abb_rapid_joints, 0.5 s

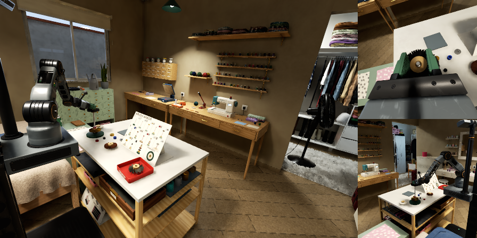R joints -62 42 102 -96 59 -39, 455 393 1047, 93 -8 -36, -9 -100 0, 38. Torso joints 590. Base. Camera -70 -1037 1428, 72 62 -31, 67 -74 8
MoveAbsJ [-61.6,41.6,102.1,-96.0,59.4,-38.9], vmax, fine, tool0;
g_MoveTo 38.1;
Set_torso [589.8];
Set_base [0.0,0.0,0.0];

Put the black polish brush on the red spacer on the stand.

MoveAbsJ [-61.6,55.7,97.3,-101.2,60.9,-28.2], vmax, fine, tool0;
g_MoveTo 28.1;
